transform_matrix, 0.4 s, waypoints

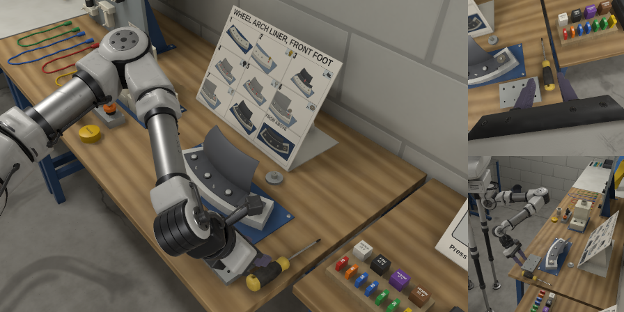R 482 -385 127, 59 -26 -77, -40 -92 0, 44. Base. Camera 1 -598 814, 67 35 -66, 46 -89 0
matrix: 0.701 -0.401 0.590 0.482 -0.309 -0.916 -0.255 -0.385 0.643 -0.004 -0.766 0.127; gripper: 0.044
base: 0.000 0.000 0.000

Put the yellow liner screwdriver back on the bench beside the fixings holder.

done
